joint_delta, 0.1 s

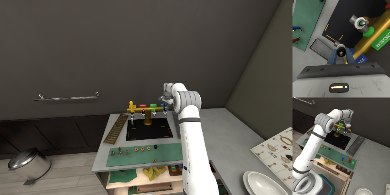R joints -7 47 64 0 68 -135, 732 80 240, -1 0 -100, 62 78 0, 28. Torso joints 552. Base. Camera 13 162 806, 84 11 -53, 13 -99 0

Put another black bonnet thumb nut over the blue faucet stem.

R500506508500485500472 B500500500
